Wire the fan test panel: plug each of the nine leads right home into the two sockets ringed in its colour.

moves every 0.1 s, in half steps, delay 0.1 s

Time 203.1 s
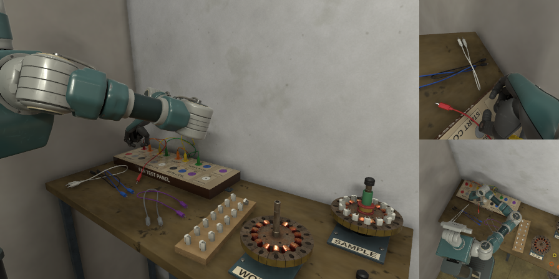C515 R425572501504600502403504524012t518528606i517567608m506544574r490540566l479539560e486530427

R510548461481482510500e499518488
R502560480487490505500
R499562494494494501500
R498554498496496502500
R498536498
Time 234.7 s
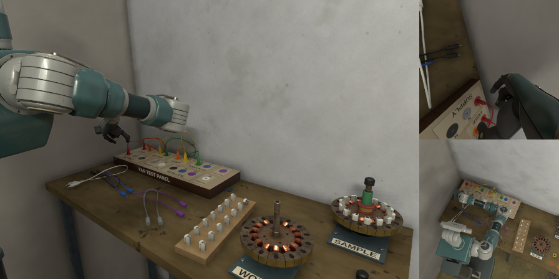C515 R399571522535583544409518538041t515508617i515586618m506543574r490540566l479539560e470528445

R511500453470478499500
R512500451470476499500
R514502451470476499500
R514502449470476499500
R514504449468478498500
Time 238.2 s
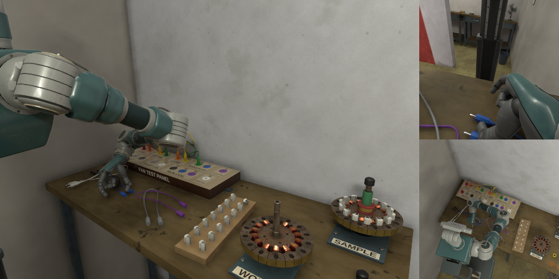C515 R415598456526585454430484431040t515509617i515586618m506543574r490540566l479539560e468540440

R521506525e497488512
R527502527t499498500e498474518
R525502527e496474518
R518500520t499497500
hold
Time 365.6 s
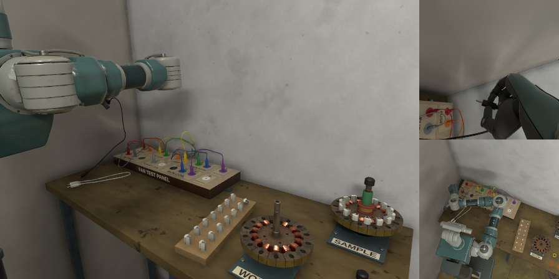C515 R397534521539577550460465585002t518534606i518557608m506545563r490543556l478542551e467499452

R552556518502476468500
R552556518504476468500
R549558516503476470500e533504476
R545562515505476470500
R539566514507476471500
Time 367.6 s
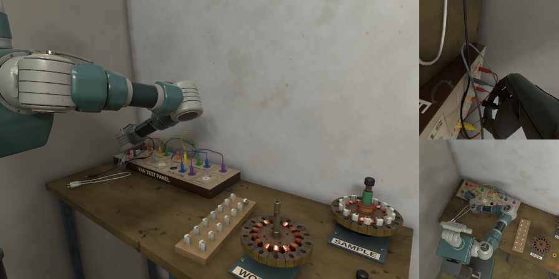C515 R420581531545546577416493553002t518534606i518557608m506545563r490543556l478542551e479519441

R496524502494500503500
R497516494
R498510486
R498504482
R498500478
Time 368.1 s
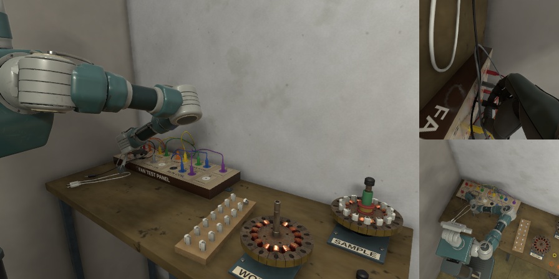C515 R420585530544549576416493553002t518534606i518557608m506545563r490543556l478542551e478521440

R501498476
R500498478
R500496486
R498492496e502490502
R497486510e497482510
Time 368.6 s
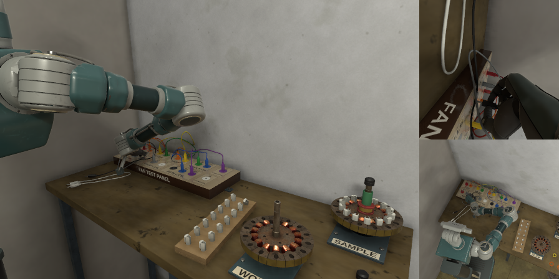C515 R420584525544549576416493553002t518534606i518557608m506545563r490543556l478542551e481521438

R496480522
R495478526
R495480526
R496488516
hold
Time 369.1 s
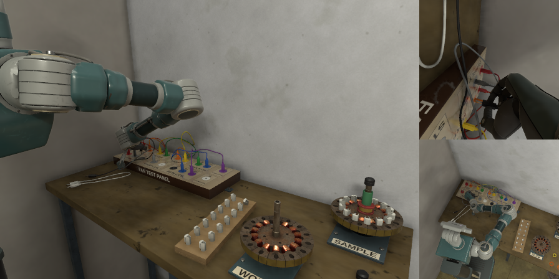C515 R420580531544549576416493553002t518534606i518557608m506545563r490543556l478542551e479517440

hold
hold
hold
R496512498
R496524498500500502500
R496526498
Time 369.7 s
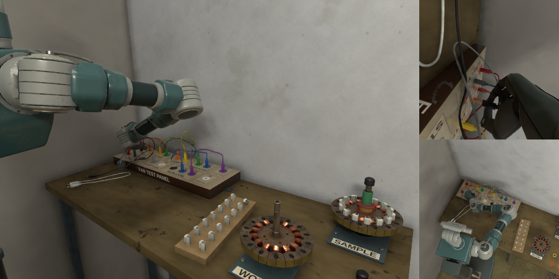C515 R420581531544549576416493553002t518534606i518557608m506545563r490543556l478542551e479518441

R496518500
R496514498
R496512498
R496510498498500504500
R496508498493500505500
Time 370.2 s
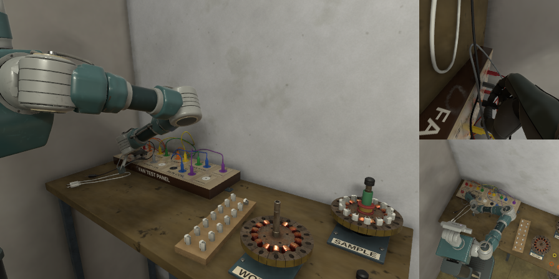C515 R420586531543549576416492553002t518534606i518557608m506545563r490543556l478542551e478522440

Ri501493497
Rt501507497i501492496
Ri502491496
Rt502509496i502490495
R498506498t502512494i503487492
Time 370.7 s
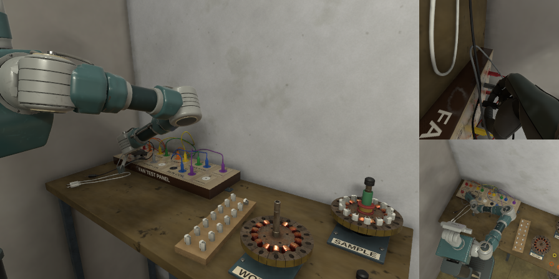C515 R420587530542552574416492554001t517534606i518557608m506545563r490543556l478542551e478522440

R500508496t503520488i504480486m500500501r500500501
R500512496t504525484i505477482
R500516496e498506500
R501522494i506477482r500500499e498508500
R501522494t505524483m500500499
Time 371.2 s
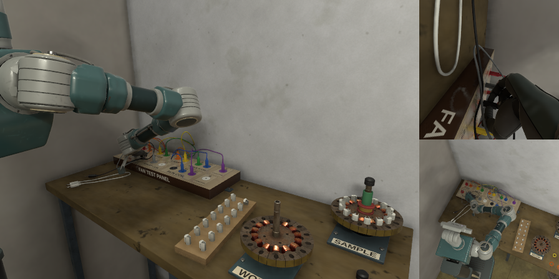C515 R420588530542552574416492554000t516535606i519557608m506545564r490543557l478542551e478523440

R503526494i506476482
R503528494
R503532492
hold
hold
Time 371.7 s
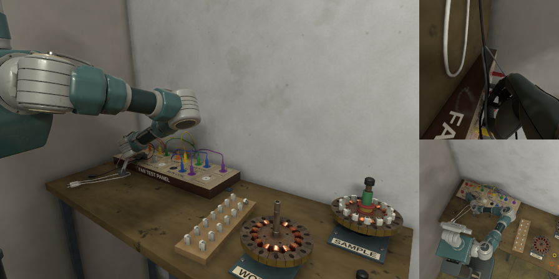C515 R420590530542551575416491553000t515536605i518557609m506545563r490543556l478542551e478524439

R501516494
R498510496
R498504496
R498498496
hold
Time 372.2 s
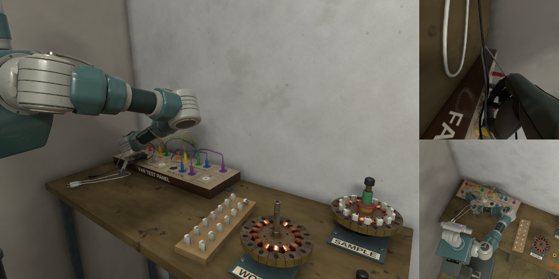C515 R420590530542552574416492554000t516536606i518557609m506545563r490543556l478542551e478524440

R498502496
Rt505525483i506475481r500501500
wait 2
R498510496
R501516494
R501524494
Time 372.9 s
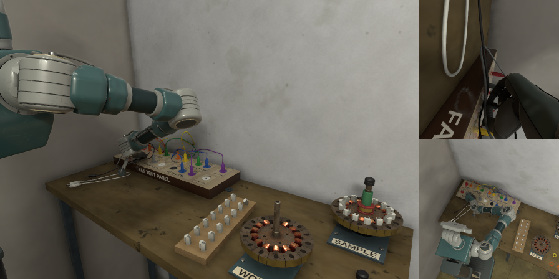C515 R420590530542552574416492554000t516536606i518557609m506545563r490543556l478542551e478524439

R501530494
hold
hold
R501518494496500500500
R500510496e500494502
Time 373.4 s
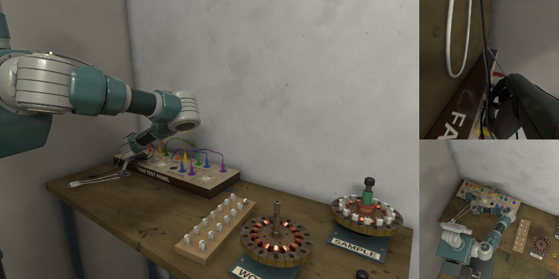C515 R420590530542551575416491554000t514537605i518558609m506545563r490543556l478542551e478525439

R498504496e500490504
R498498498
hold
hold
hold
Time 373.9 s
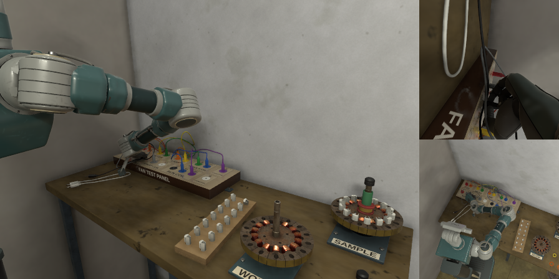C515 R420590530542552574416492554000t515536606i518557609m506545563r490543556l478542551e478523440

Rt506522485i506477482m500500501
Rt504511493i503488491m500499505r500500503l500500502
Rt503497499i500503497m500498508r500496506l501497505
Rt502491502i499509499m500500506r500496507l501496506
R496502496t502490503i499510500m500500504r500498506l501498506
R496500498t501491502m500500502r500500504
Rt501495500i500502500m500500504r500500502
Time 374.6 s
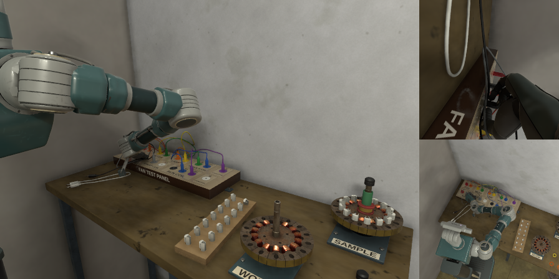C515 R420590530542553574416492554012t517528608i517566608m506544571r490540564l479538558e478523440

Rt501497499i500499500r500500501
Rl500500501
R498498500t500500499
R495496493t500501500m500500502
R490496485
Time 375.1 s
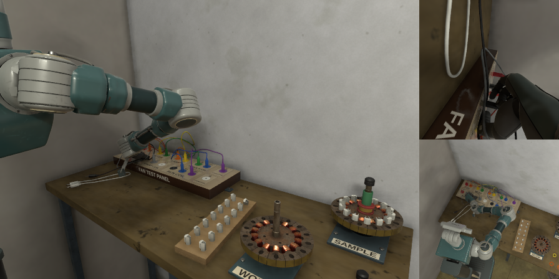C515 R420590530542552574416492554015t518525606i517566608m506543574r490540566l479539560e478523440

R484486478498500502500t500502500
R481468474496500502500t500502500
R483442476491500505500m500500499
R486420482487502509500e515424506
R487420488482504514500e509416509
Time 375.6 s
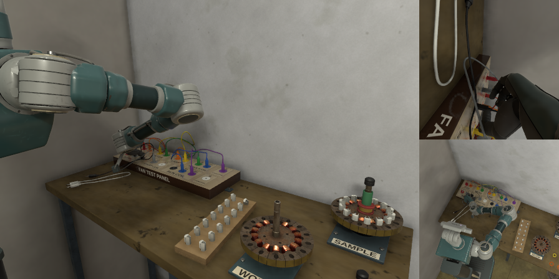C515 R416581524540557571416492554013t518527607i517566608m507543574r490540566l479539560e481514440

R483444490477508522500e501436508
R477470487477514526500e499460506
R475488487479516526500e495486506
R474498485479516528500e496502504
R474500485479516528500e498506502
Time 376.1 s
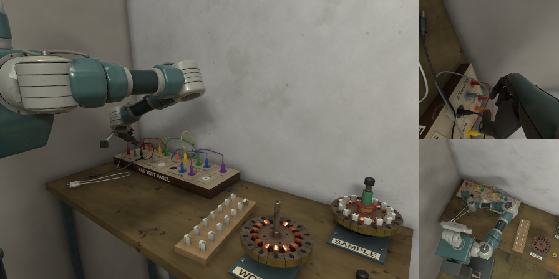C515 R411571520532577555425486564012t518527607i517566608m507543574r490540566l479539560e481504441

R474502485481516528500e496506504
R472498485481516528500
R472500485481516528500
R470500482481516528500
R470500482481516528500
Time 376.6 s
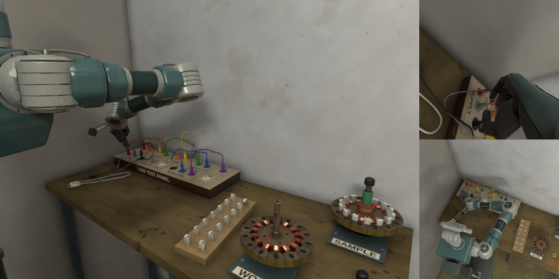C515 R404572516518591537438481576012t518527607i517566608m507543574r490540566l479539560e480506442

R470500482481516530500
R470500482481518530500
R470502481481516528500
R468508482481516528500e496516502
R468518482481516528500e494530499
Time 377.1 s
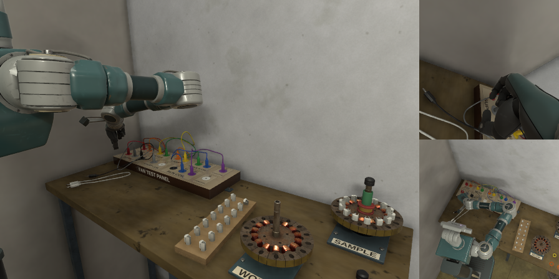C515 R395572510494598517458482589012t518527607i517566608m507543574r490540566l479539560e480512441

R468532482479516528500e494544495
R470544481479516528500e493554491
R468550480481516528500e491556489
R468552480481516528500
R470552482481516526500
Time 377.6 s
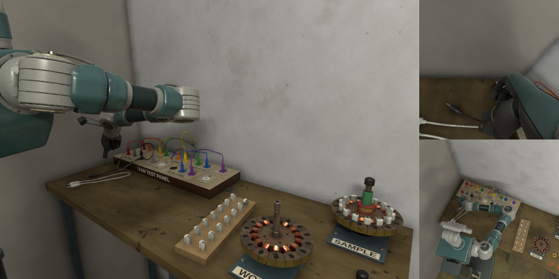C515 R386583505469595502476491597012t518527607i517566608m507543574r490540566l479539560e477526439

R472550483483514526500
R479544488485512523500
R489536493490510515500
R494524497495506508500
hold
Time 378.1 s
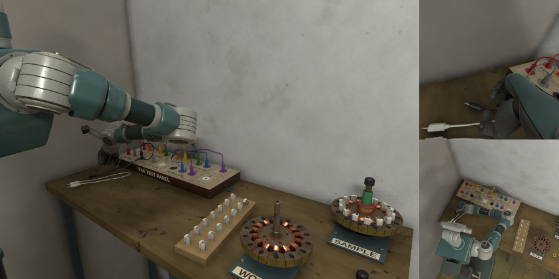C515 R380594502451587494488500599012t518527607i517566608m507543574r490540566l479539560e475537435

R498502500
hold
hold
R488504499500496500500
R478510500500494502500
R466516498500490502500
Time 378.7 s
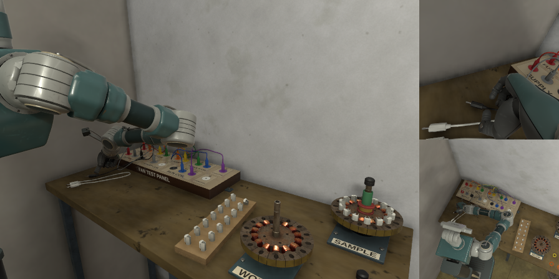C515 R379596502450586493486500599012t518527607i517566608m507543574r490540566l479539560e474538436

R462520498500488502500
R472522499
R486522498500496500500e487504509
R494520497e493502505
R496514500
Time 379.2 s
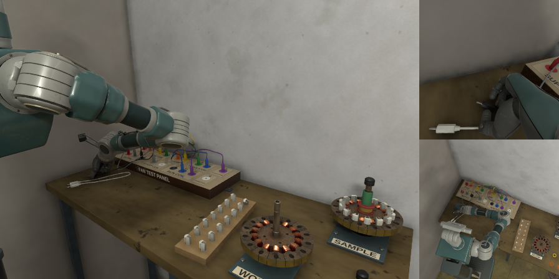C515 R373601502450586490480500598012t518527607i517566608m507543574r490540566l479539560e470539439

R496512498
R498508500
hold
hold
R498504500t499501500
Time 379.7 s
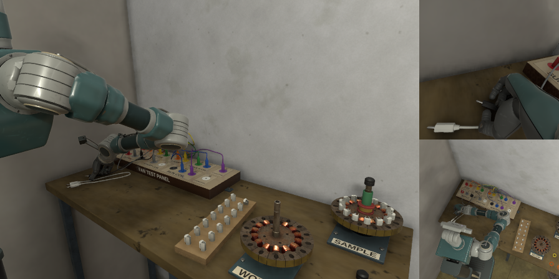C515 R373603501450586490480500598012t518527606i517566608m507543574r490540566l479539560e469540439

Rt499502500i500497500
R500504500t499505500i500495500
R502502500
Ri501495500
Ri500495500
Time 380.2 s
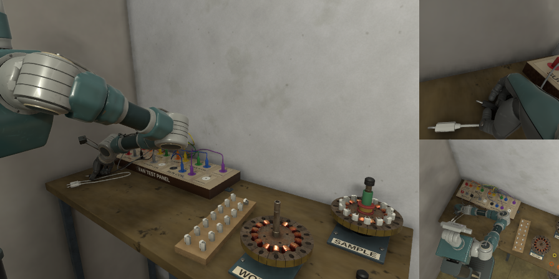C515 R373603502450586489480500598006t518531606i518561608m507543574r490540566l479539560e469540439

Rt499502500i500495500
Rt500503500i501495500
Rt500499500i500499500
Rt500503498i501497498m500500499r500500499l500500499
Rt500504498i501496498m500500497r500500497l501500497
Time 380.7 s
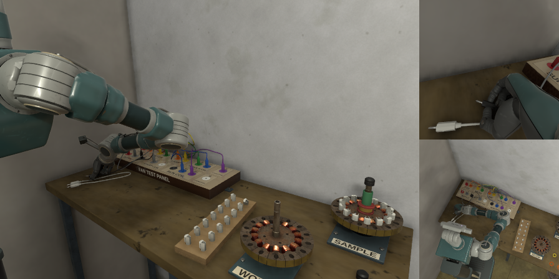C515 R373603502450586490480500598003t518532606i519557608m507543574r490540566l479539560e469540439

hold
Rt499502499i500497499m500500497r500500497l501501497
Rt499503499i500496499m500500497r500500497l500500497
R498494498i500496498m500500497
R498488498t500504498i501495498m500500497r500501497l500500498
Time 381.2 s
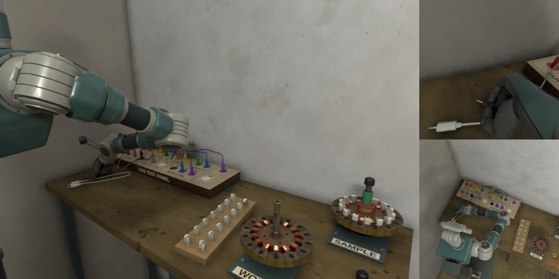C515 R373602501450586490480500598002t518533606i518557608m507543569r490540561l479539555e469540438

R498482500t500503498m500500497l500501498
R496480500t500502499i501496499m500501498l500501499
R496478500m500501500r499501500
R496476500l500500501
R498476500t500503499m500500502r500501501
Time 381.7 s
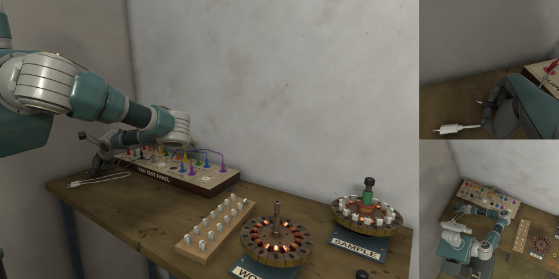C515 R373597502450586490480500598002t518534607i519557609m507544567r490541559l478540554e471537439

R498478498
R498486498
hold
hold
hold
R498480500t501505498i501494497m500500499
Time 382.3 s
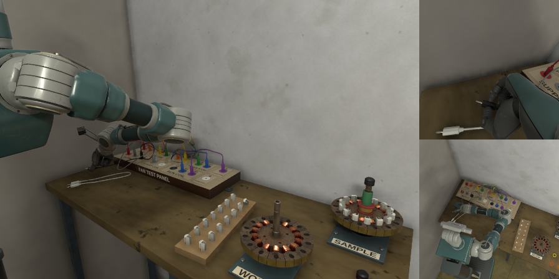C515 R373594501450586490480500598002t518533607i519557609m507544568r490542560l478540554e471536439

R504460498502500496500t501506497i501493496m500500497r500500498l500501498e511468509
R520446498506498487500
R538446498509496477500i501493496m500500497r500501497
R551448498512496469500m500501498l500501498
R557452496512496465500t500508497i501492496m500501498
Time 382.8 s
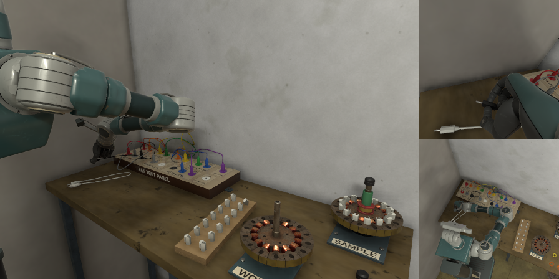C515 R378584501458590492478498598002t518533607i519556608m507544565r490542558l478541553e475527441

R561452495514496463500t500509496i501491495r499501499
R561454495514496463500t501510495i502490494
R561458495514496463500t501509495i502491495e517436496
R563464497514496463500t502510495e515440494
R565470497514496463500t502511495i502490494e517448488
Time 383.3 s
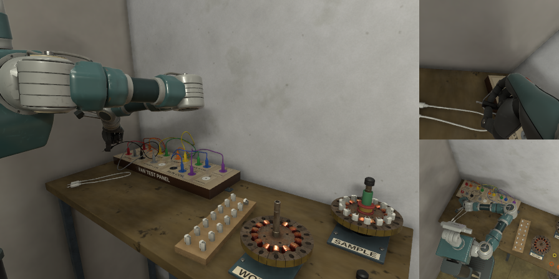C515 R398571501493600505473493596002t517534606i519556608m507545563r490543556l478542551e483507439

R567478495514496463500t501510496i501490495e516456486
R569484496514496463500t501506497i501494497m500500499r500500499
R569492494512496461500i501494497
R571496494512496461500
R569498494512496463500
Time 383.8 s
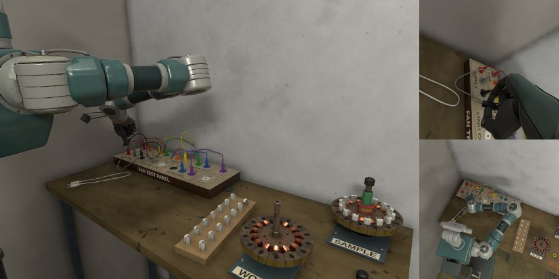C515 R418567500526595518467492594002t517534607i519556609m507545562r490543556l478542551e487499434

R571500494514496463500e514484479
R571498496514496463500
R571498496514496463500
R571500494516496464500
R571500494516494464500e521496470
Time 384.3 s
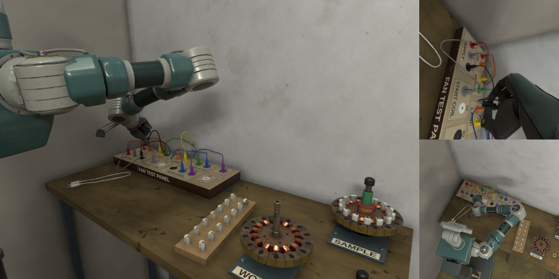C515 R440566499555578531461492592002t517534607i518556609m507545562r490543556l478542551e492496428

R571500494516494466500e518500470
R567506495516496466500e519514470
R561518493516496468500e520542466
R543536495513498473500
R523554497508498483500e504574482
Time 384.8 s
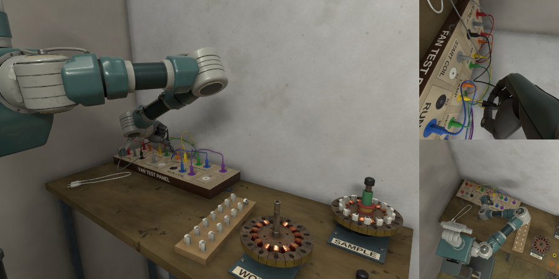C515 R459568498574552543454492589002t517534607i518556609m507545562r490543556l478542551e496502420

R506552501505498489500e502568486
R500544498e494546497
R496524500502500498500e493520505
R496508500
hold
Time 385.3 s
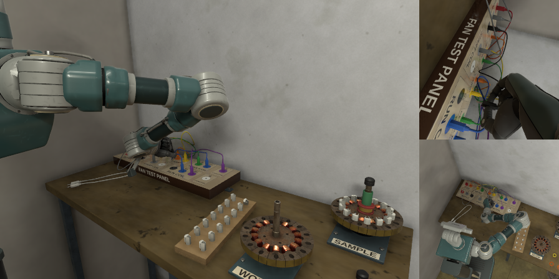C515 R461578498577545545453492588002t517534607i518556609m507545562r490543556l478542551e496513419

hold
hold
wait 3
R498508500500500502500
R498518500497500506500
R496526500497500508500
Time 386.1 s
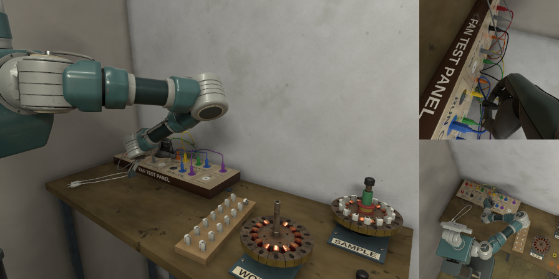C515 R461580498576547544453492588002t517534607i518556609m507545562r490543556l478542551e496513419

R496526500497502506500
R496522500498500504500
R498516500500500502500
R498512498
R496510498500500502500
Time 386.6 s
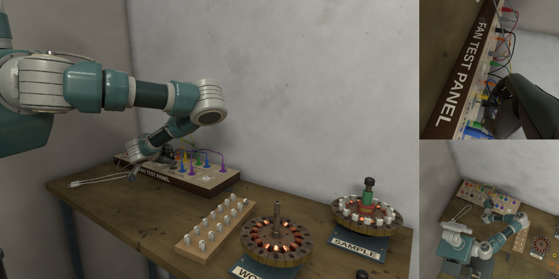C515 R461586498575551543454492589002t518534607i518556609m507545562r490543556l478542551e495517419

R496508500498500504500e500496502
R496506500495500506500
R496504500497500506500
Rt501507497i501492496
Rt502508496i502491495
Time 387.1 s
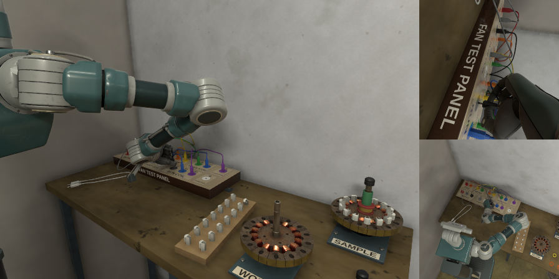C515 R461587498573554543455491589002t517534606i518556609m507545562r490543556l478542551e495516419

Rt502509496i502490495
Rt502512494i502488493m500500501r500500501
R496506496t503520488i504481487m500500502l501500501
R497510492t504525483i503477481
R499516490t505526483m499500500
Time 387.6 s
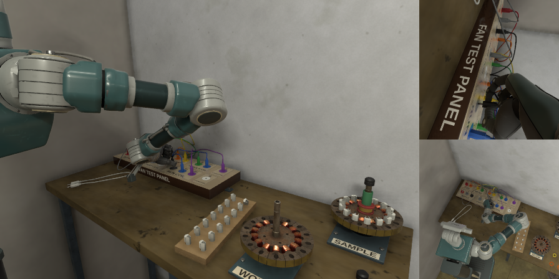C515 R460588498572554543455491589001t514535606i520556609m507545564r490543557l478542552e495517419

R501518492i504476481m500500499r500500499
R499520492l500500499
R499520492t507525483
R499524490
R501526490
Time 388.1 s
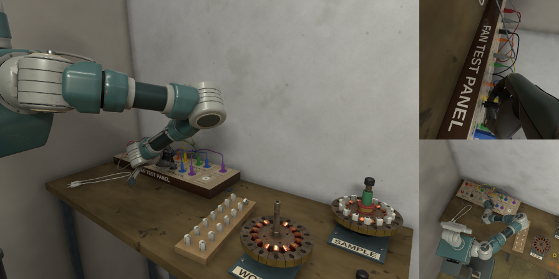C515 R461589498573554543455490589000t513536606i518556609m507545563r490543556l478542551e495518419

Re499516494
hold
R499510492e503512488
R499502494e503510488
R496496496e503504492
